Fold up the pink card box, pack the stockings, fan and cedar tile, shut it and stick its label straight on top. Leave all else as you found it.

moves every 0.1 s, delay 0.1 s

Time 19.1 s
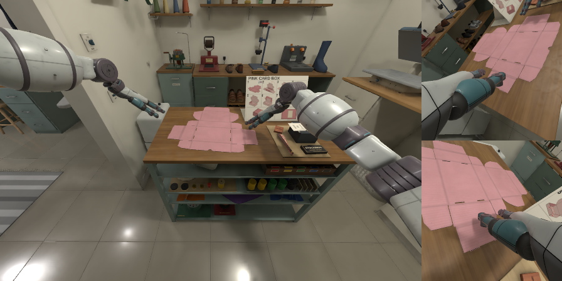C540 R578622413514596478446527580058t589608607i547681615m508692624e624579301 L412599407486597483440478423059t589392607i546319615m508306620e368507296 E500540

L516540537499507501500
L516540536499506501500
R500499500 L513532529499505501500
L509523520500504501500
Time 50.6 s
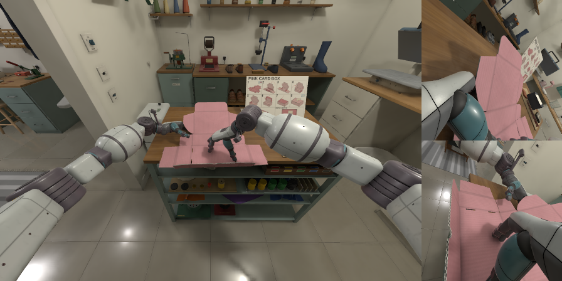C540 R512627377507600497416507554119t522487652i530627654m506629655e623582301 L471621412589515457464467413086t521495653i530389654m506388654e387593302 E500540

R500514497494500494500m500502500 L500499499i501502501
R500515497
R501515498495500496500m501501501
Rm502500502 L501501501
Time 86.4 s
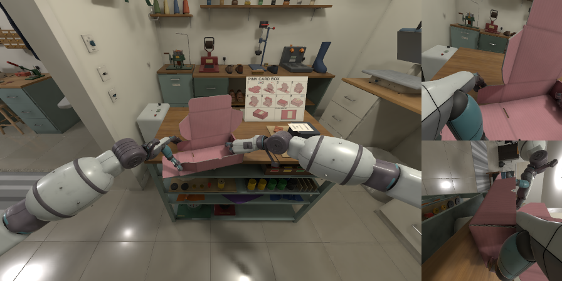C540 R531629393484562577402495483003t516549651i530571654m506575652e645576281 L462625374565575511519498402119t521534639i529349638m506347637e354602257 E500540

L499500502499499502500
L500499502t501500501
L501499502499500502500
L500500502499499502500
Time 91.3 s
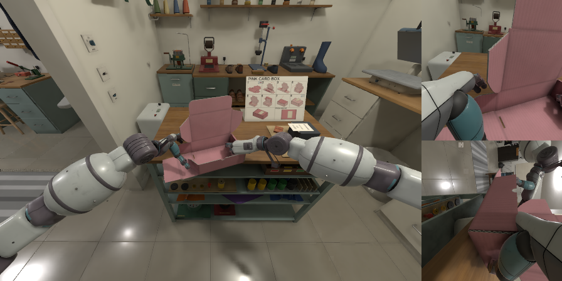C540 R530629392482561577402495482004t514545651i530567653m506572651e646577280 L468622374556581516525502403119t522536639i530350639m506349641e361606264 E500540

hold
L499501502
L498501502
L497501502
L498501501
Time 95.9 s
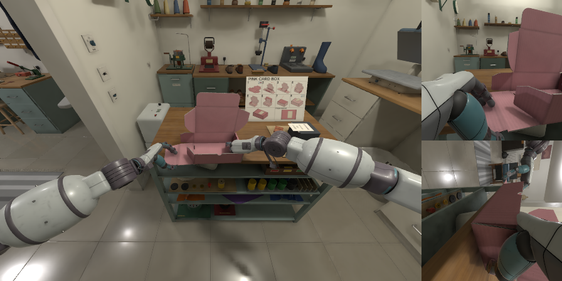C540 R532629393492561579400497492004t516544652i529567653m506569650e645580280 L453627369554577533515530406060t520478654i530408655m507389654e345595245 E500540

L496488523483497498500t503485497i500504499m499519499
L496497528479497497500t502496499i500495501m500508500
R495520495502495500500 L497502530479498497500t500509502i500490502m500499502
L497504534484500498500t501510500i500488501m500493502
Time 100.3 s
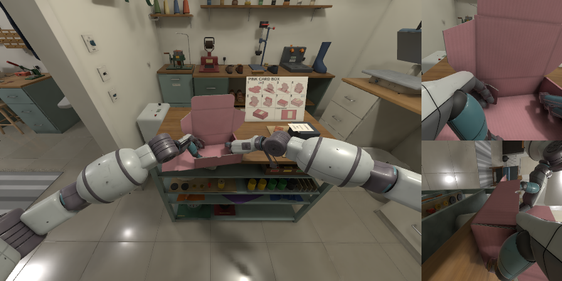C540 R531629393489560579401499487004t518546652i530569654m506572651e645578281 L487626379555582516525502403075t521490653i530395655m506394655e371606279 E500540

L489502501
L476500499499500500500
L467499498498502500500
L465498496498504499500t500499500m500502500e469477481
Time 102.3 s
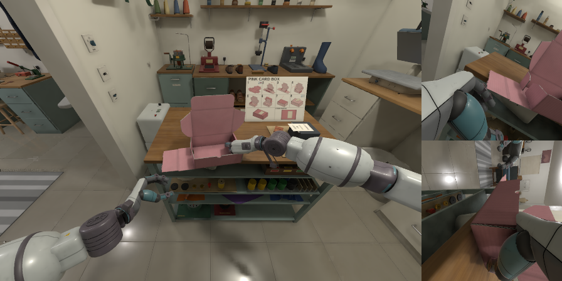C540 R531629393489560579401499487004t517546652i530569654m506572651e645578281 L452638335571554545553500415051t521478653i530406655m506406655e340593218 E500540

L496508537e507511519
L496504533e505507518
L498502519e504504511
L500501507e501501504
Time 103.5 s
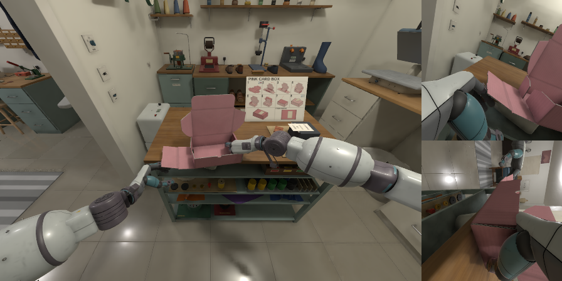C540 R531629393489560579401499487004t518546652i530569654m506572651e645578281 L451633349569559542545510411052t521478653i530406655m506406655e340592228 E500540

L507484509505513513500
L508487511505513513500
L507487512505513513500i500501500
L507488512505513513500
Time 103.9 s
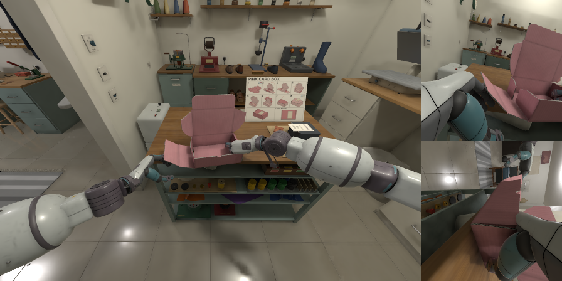C540 R531629393489560579401499487004t518546652i530569654m506571651e645578281 L453626352564568535525524406052t521478653i530406655m506406655e337583235 E500540

L507489511505514513500
L508491511505514513500
L507491512505513514500
L508492513505513514500i501499500
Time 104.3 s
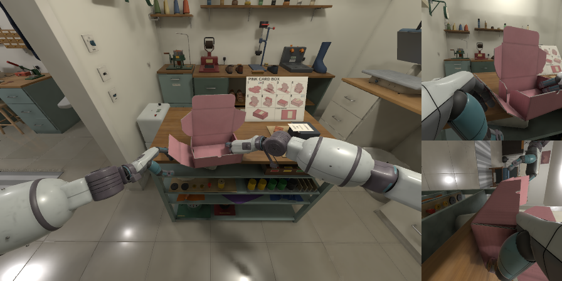C540 R531629393488560579401499486004t518546652i530569654m506571651e645578281 L455621355557577529502534406051t521478653i530407655m506406655e337577242 E500540

L508493513505513513500
L508494513505513513500
L508493513505513513500
L509493513505513513500i500499500
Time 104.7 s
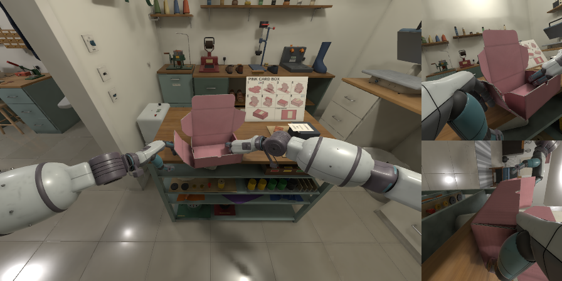C540 R531629393489560579401499487004t518546652i530569654m506571651e645578281 L458618359546585526479540411051t521478653i530407655m506406655e338572250 E500540

L509493513505513513500e504483522
L509493513505513513500e505482523
L509492513505513514500
L509493513505512514500i500498500
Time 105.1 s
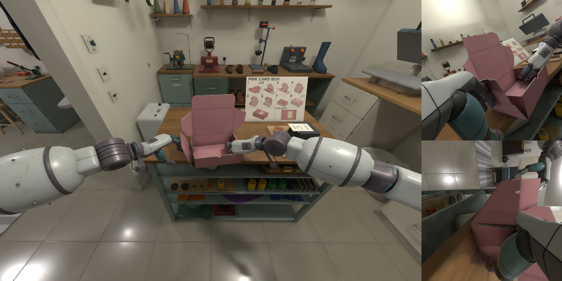C540 R531629393489560579401499487004t518546652i530569654m506571651e645578281 L461614364533591526453540421051t521478653i530407655m506406655e340564261 E500540

L510493513505513513500
L511493513505513513500
L509494512504511512500
L507497507502506507500
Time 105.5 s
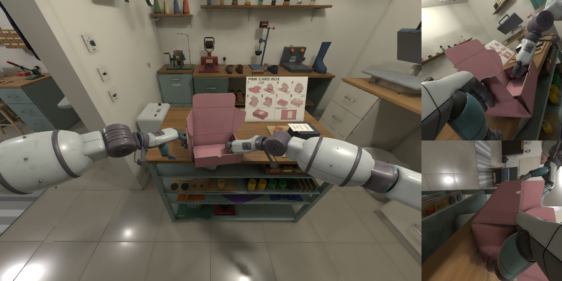C540 R531629393488560579401499486004t518546652i530569654m506571651e645578281 L463611368523593529435536433051t521478653i530407654m506406655e342560268 E500540

L503500504
Li500497501
hold
Li500497500
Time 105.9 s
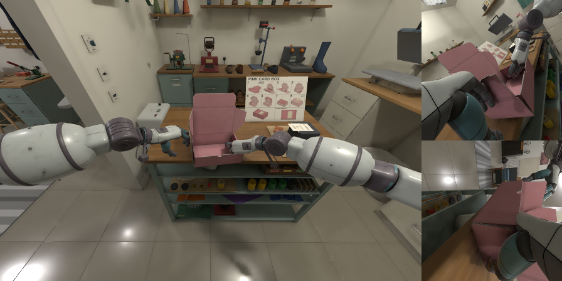C540 R531629393488560579401498486004t518546652i530569654m506571651e645577281 L464610369519594530429534438051t521478653i530407655m506406655e344559271 E500540

hold
L503501504500502502500i500497500
L507498508502506507500
L512495511504510511500
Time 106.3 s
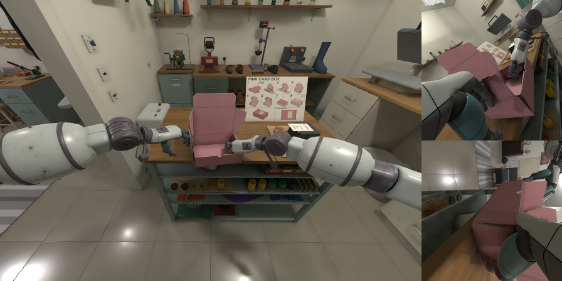C540 R531629393488560579401499486004t518546652i530569654m506571651e646577281 L464610369517594530428533439051t521478653i530406655m506406655e344558271 E500540

L515493513505512513500
L514493513505513514500
L514495512505513514500i501495500e514485524
L515498512505513514500i501492500
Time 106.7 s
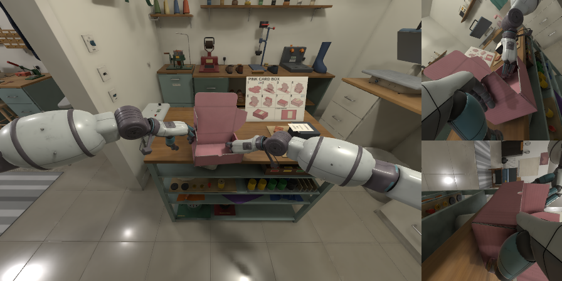C540 R532629393487560579401498486004t518546652i530569654m506571651e646577281 L468606374506593535414523455049t521478653i529410655m506407655e348555279 E500540

L517501512505512514500
L517504513505512514500i501489500m500497500
L517507514505513514500i501487501
L518512515504511512500t500498500m500499500
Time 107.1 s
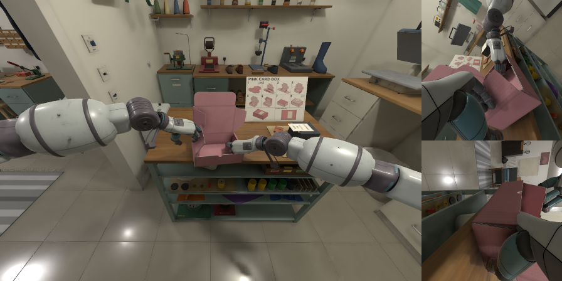C540 R532629394488559580401499486004t518546652i530569654m506570650e646577281 L473605378496590543404509472048t521478653i530413653m506407654e354550288 E500540

L517520517502507508500i501488502
L514527516501503505500t500497500i500499501m500503500
L508530514t500496500i500504500m500505500
R502517502 L503529512e507509506
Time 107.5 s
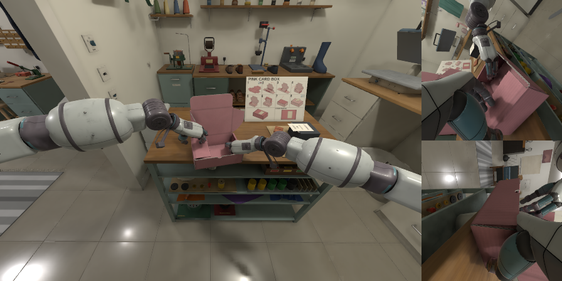C540 R531629393490559580401500487004t517546652i530569654m506571651e645579281 L478613384491588547402500481047t522475653i530406654m506409654e362552297 E500540

L498528510499499501500i500505500
L497526508498499502500t500496500m500504500
L498522505497498503500t500498500i499500500m500501500
L498520504496497505500t500495499i500501500m500501500
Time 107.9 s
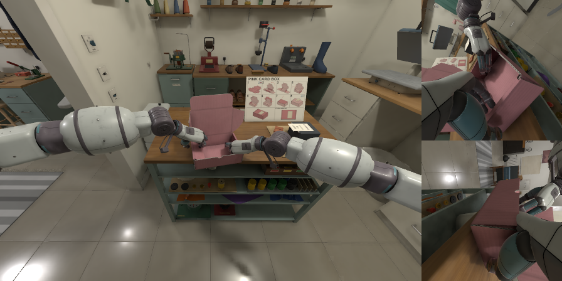C540 R531629393490559580401500487004t517546652i530569654m506571651e645579280 L478621386490589545402499480040t522471653i530410654m506413654e364554298 E500540

L498520503495497506500t500494499i500504500m500502500
L500517503496497505500t500495499
hold
L500505503501499502500t500498500i500503500m500502500
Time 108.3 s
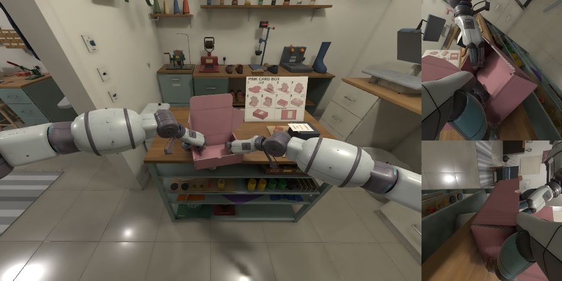C540 R531629393489559580401500487004t517546652i530569654m506571651e645578280 L477627386482590540403491477032t522466652i530412655m506415654e367556301 E500540

L500502503t500498500
L500502503501500501500t500498500i500503499m500502499
L500501504501500501500t500498499i500504499m500503499
L499502504504501500500t500498500
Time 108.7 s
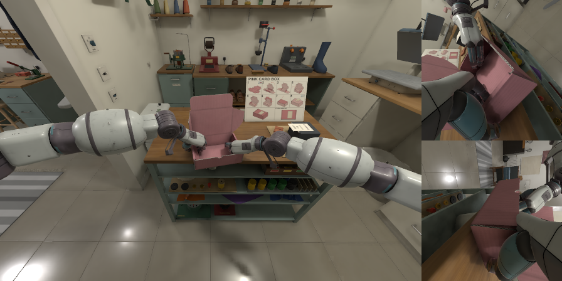C540 R531629393489559580401500487004t517546652i530569654m506571651e645578281 L477627386481589541403491476029t522464652i530413654m506416654e367556301 E500540

L497502503508502498500t500498500m500502500
L495504502512503497500t500498500i500503500
L494504502514504496500t500497500i500505500m500502500
L495504502513504497500t500496499i500506499m500503499
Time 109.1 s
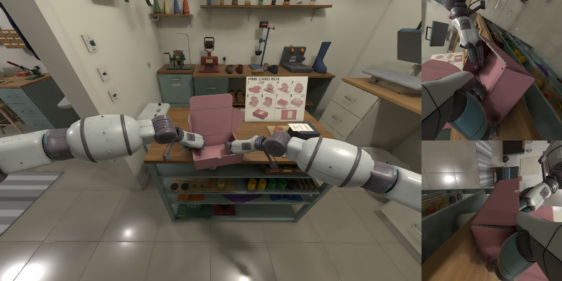C540 R531629393489559580401500487004t517546652i530569654m506572651e645578281 L476627387485584553402496478025t522461652i530414654m506417654e364558298 E500540

Lt500495499i500507499m500504499
Lt500495499i500509498m500505499
L498503504t500496499m500505499
Lt500495499i499510498m500505499e499497500
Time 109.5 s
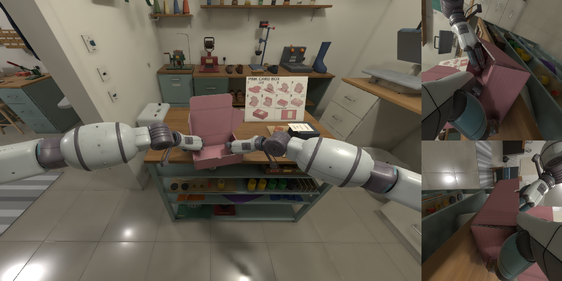C540 R531629393489559580401499487004t517546652i530569654m506572651e645578281 L475627387488579560402500481019t522457651i530415655m506419654e361562294 E500540

Lt500494499i499510498m500505499
Lt500494498
Lt501493497i500511497m500506498
Li500512497
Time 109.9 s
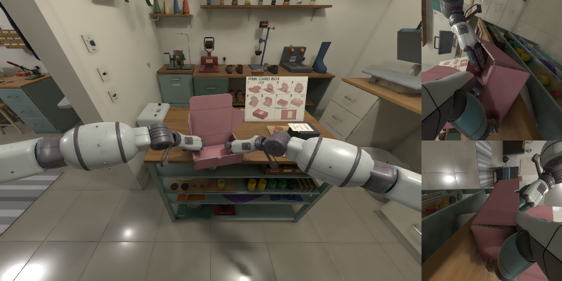C540 R531629393489559580401499487004t517546652i530569654m506572651e645578281 L475627387489579561402500481018t522456651i530415654m505419654e361561294 E500540

Lt501492497
Lt501491497m501506498
L497502503t501490497i499512497
L497500503
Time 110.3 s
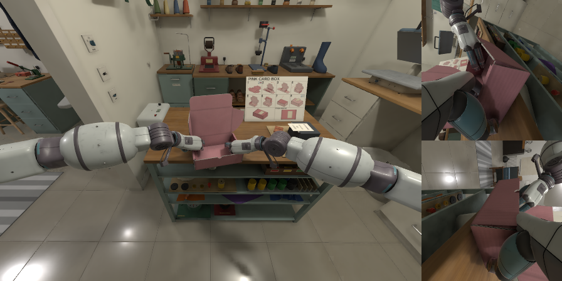C540 R531629393489559580401499487004t517546652i530569654m506572651e645578281 L475627387489579561402500481016t522455651i530417654m506420654e361561294 E500540

L497499503t501489497i500513497m500506498
L497498503t501488497i500514497m500508498
L497498503t501488496m500508498
Lt501487495i499514496m500509497
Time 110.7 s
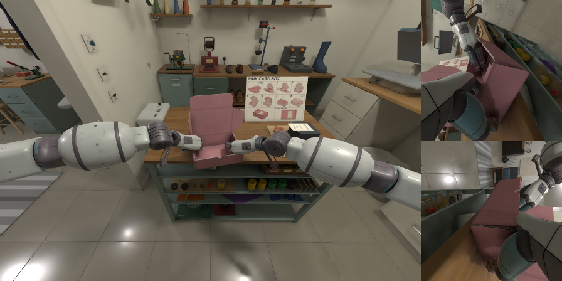C540 R531629393488559580401499486004t517546652i530569654m506572651e645578281 L474626387488579560402500481009t523451650i530421654m506423654e360560293 E500540

L498500503500500500500t501486495i499513496m500509497
Lt501487495m500508497
Lt501486495i500511497
Lt501485494m501509497
Lt502484494i500513496m501510497
L500502503501500500500t502482493i499514495m501511496
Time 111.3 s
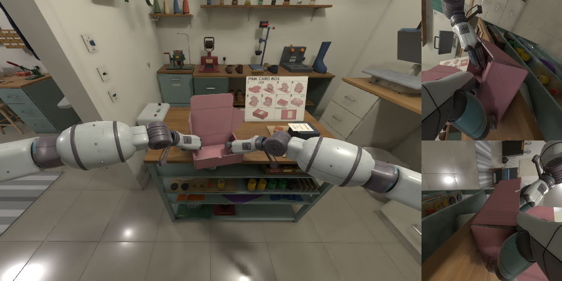C540 R531629393488559580401499486004t517546652i530569654m506572651e645578281 L474626387488579560402500481004t523449650i530425653m506425653e360560293 E500540

L501504503504500501500t502481492i499515495m500511496
L501506503506499501500t502480492m500512496
L502507502507499501500t502479491i500516495
L502509502508500501500t502478490i500516494m501512494
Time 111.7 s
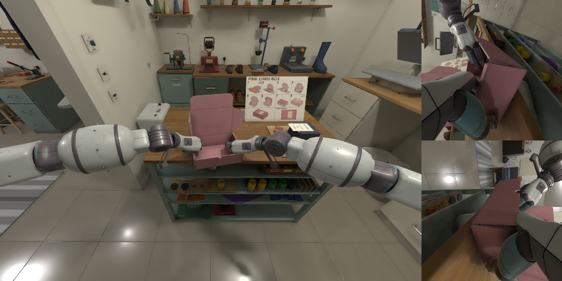C540 R531629393489559580401499487004t517546652i530569654m506572651e645578281 L474627387487574566402500481003t522450650i529426653m506426654e360564292 E500540

L502509502509502501500t502476489m501512494
L501511501510502501500
L501514501511502500500t503474488i500516494
L500516501511503500500
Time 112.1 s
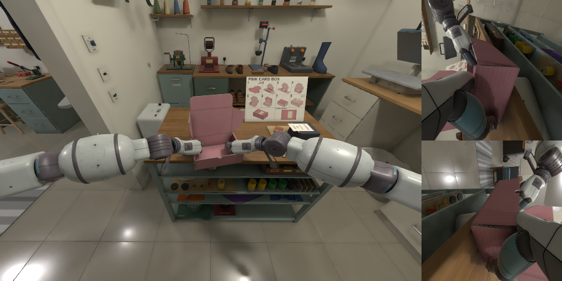C540 R531629394489559580401500487004t517546652i530569654m506572651e645578281 L474628387488566574401502483003t521450650i530427653m506426654e359569290 E500540

L500518501511503500500i499518493m500511495
L500520502511503501500
hold
L500520503
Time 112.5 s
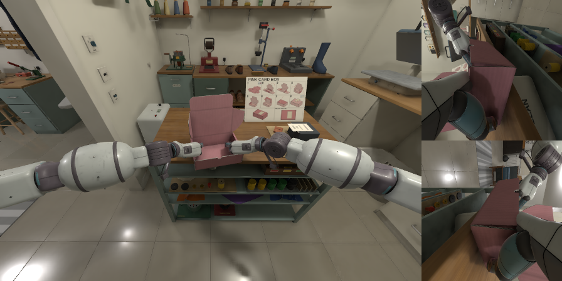C540 R531628394489557582401499487004t517546652i530569654m506572651e645579281 L474628387490560579401504484003t520451651i529428653m505427654e358575287 E500540

hold
hold
R503517501501499501500 L501518506506506501500
R504514498499500501500 L501516510503509501500
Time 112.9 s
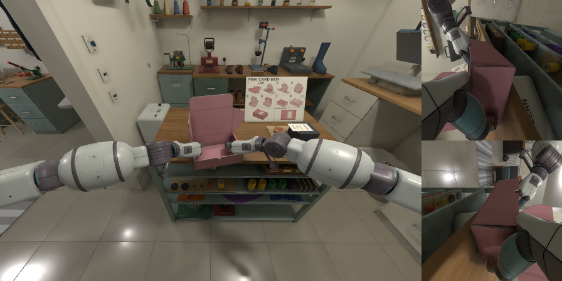C540 R531629394489558581401499488004t517546652i530569654m506572651e645579281 L475628387490562578401504485003t520451651i529428653m505427654e358573287 E500540

R505512495497501501500 L502514512502510501500
R505508493497501502500 L501510514502510500500
R504505492496501502500 L501508514501511499500e502477509
R503503492495501501500 L500506515499510499500
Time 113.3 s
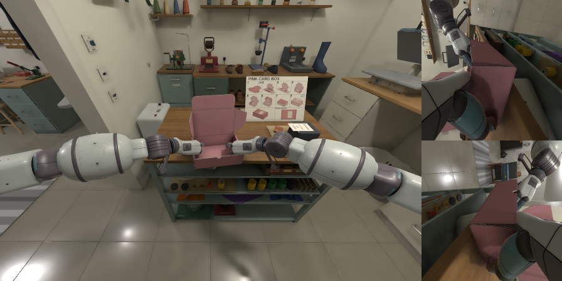C540 R533629390492563577400497492004t517547652i530569654m506572651e646579278 L476628389498565576400503494003t520451651i529428653m505428654e358563291 E500540

R502501492494501501500 L501504513496510499500
R502500492494501501500 L499502512495508499500
R501500494 L498501509497505499500
Rt507529487i499477489
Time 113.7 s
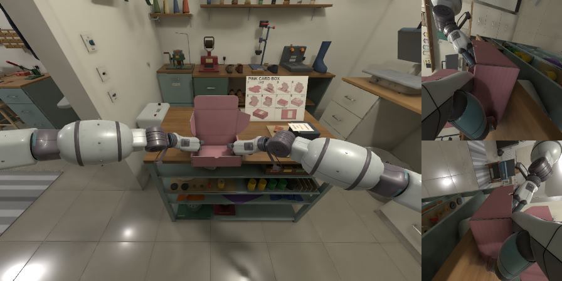C540 R534628387493568573400495495003t518548651i530571654m506573651e647578276 L476628392506569572400505504003t520451650i529427653m505427654e360550295 E500540

hold
hold
hold
B504496500
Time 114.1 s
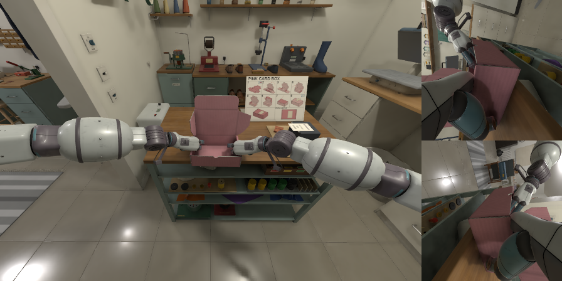C540 R534628386493568573400495495004t520548651i533571655m506573651e648578276 L476628393507569572400505505003t520450650i529427653m505427654e361547296 E500540

B511488500
B518479501
Rt503528488i496476489m500495498 B524472501
B528468500
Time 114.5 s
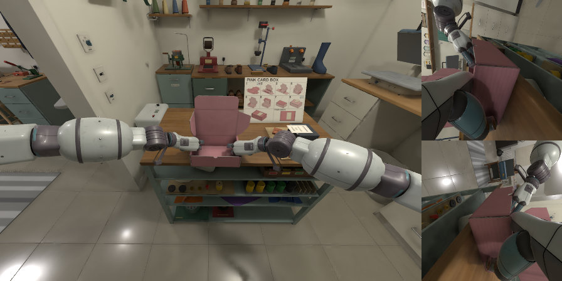C540 R534628387493568573400495495004t520548651i533571655m506573651e647578275 L476628393507569572400505505003t520450650i529427653m505427654e361547295 E500540

B529468500
B526470500
B521475500
B515483500
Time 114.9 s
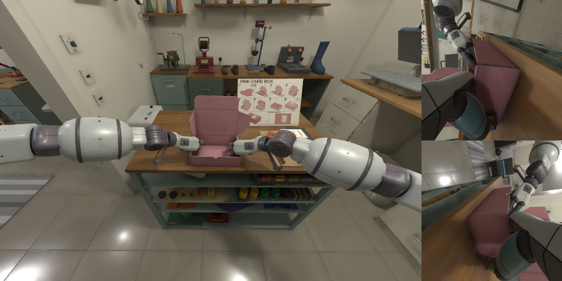C540 R533627386492567573400494495003t523547652i537570654m506572651e646578275 L476628393507569572400505505003t520451650i529427653m505427654e360546295 E500540

B508492500
Rt499529487m501496498
hold
hold
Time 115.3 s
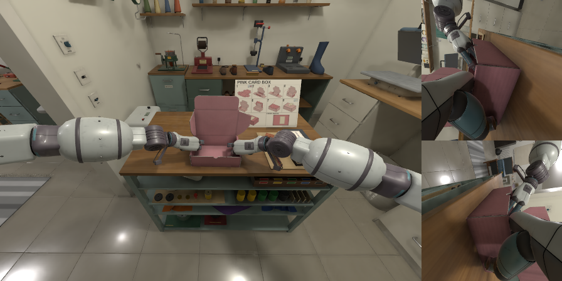C540 R534627387492567574400494495003t523547652i537570654m506572651e648578276 L476628393507569572400505505003t520450650i529427653m505426654e362547296 E500540

Lt505475489m501512495
hold
R501505500498499498500
Rt498528487i492476488
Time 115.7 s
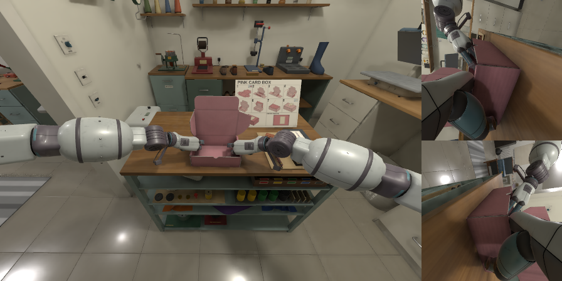C540 R533628387492567573400494495003t523547652i537570654m507572651e648578276 L476628393507569572400505505003t520450650i529427653m505426654e361547296 E500540

hold
R501505500
hold
R500501501500500500500 L500501501500500500500
hold
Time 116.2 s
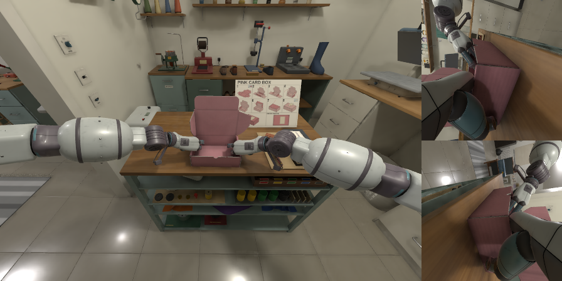C540 R534628386492568573400494495003t521548652i535570654m507572651e648578276 L476628393507569572400505505003t520450650i529427653m505426654e361547296 E500540

hold
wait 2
Rt499515495i496487495m500498499 Lt502487496i500509497m501506498
Rt500501500i500499500m500499500 Lt500501500i500501500m500501500
Rt500499500i501500500m500501500 Li500499500m500499500
